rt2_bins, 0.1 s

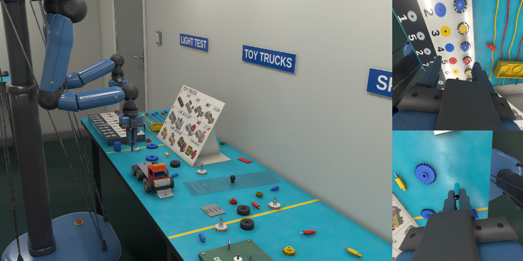R 281 -256 79, 0 0 -100, -100 0 0, 11. L 359 216 144, 0 0 -100, 94 -35 0, 65. Base. Camera -191 -1847 668, 42 85 -31, 90 -44 1

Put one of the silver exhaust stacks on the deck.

0 132 111 135 127 129 130 254 128 128 128 128 128 128 78 128 128 128
